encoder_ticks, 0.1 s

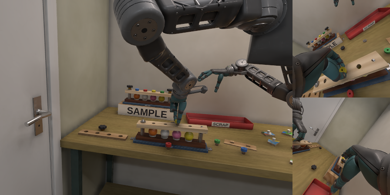R joints -29 2 30 139 72 -74 -54, 355 -261 1097, 38 32 -87, 67 55 50, 96, tips 15 -12 123, 21 106 124, 4 106 125, -13 107 122. L joints 76 62 -125 137 13 -41 59, 308 126 981, 1 1 -100, -65 76 0, 16, tips 16 -31 124, 23 -62 125, 6 -62 125, -11 -43 56. Torso joints 527. Base. Camera -126 874 1263, 63 -75 -22, -76 -65 6
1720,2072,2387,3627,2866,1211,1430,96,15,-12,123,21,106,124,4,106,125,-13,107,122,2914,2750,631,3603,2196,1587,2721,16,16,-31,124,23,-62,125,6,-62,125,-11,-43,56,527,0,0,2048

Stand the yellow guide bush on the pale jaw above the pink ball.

1720,2072,2386,3627,2866,1211,1430,96,15,-12,123,21,106,124,4,106,125,-13,107,122,2913,2749,632,3604,2193,1581,2721,1,18,-51,118,22,-52,122,6,-51,121,-11,-43,55,527,0,0,2048
